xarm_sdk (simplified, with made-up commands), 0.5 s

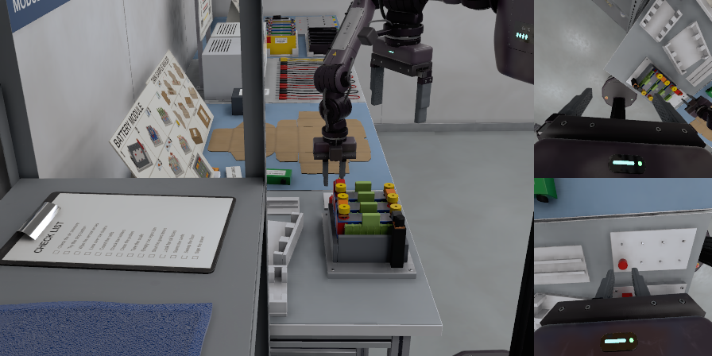R 341 -422 78, 0 0 -100, -86 51 0, 31. L 511 -5 439, 0 0 -100, 0 -100 0, 110. Base. Camera 1296 849 829, -46 -78 -42, -86 51 -2
right.set_servo_cartesian([341.3, -422.4, 77.5, 179.8, -0.1, -120.6])
right.set_gripper_position(238)
left.set_servo_cartesian([511.4, -5.5, 438.8, -179.9, 0.1, 0.0])
left.set_gripper_position(850)
base.move(0.0, 0.0, 0.0)

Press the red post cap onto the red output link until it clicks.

right.set_servo_cartesian([340.7, -422.0, 30.7, 179.8, -0.1, -120.6])
left.set_servo_cartesian([511.7, -5.7, 438.7, -179.9, 0.1, 0.0])
